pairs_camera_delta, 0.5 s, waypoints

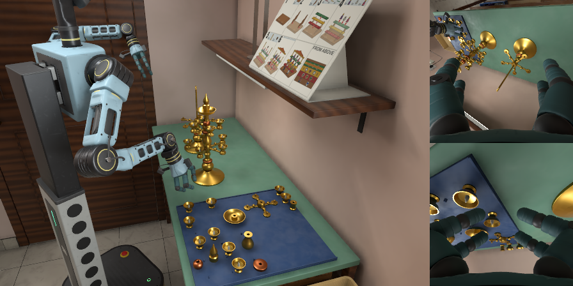R -95 178 1206, 43 83 37, 13 -46 88, 36, tips 19 -26 111, 19 26 111, -19 26 111, -19 -26 111. L -350 -366 1526, 42 91 -2, -7 5 100, 112, tips 19 66 131, 19 -66 131, -19 -66 131, -19 66 131. Base. Camera 782, -1 -89 -45

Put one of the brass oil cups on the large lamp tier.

R: position x=+116 y=+39 z=-150 rotation rx=-0.7 ry=+32.9 rz=+15.7 grip=+1 thumb thumb_x=+0 thumb_y=+0 thumb_z=+0 index index_x=+0 index_y=+0 index_z=+0 middle middle_x=+0 middle_y=+0 middle_z=+0 ring ring_x=+0 ring_y=+0 ring_z=+0 | L: position x=+0 y=+0 z=+0 rotation rx=+0.1 ry=+0.0 rz=+0.1 | base forward=+0 left=+0 turn_left=+0.0
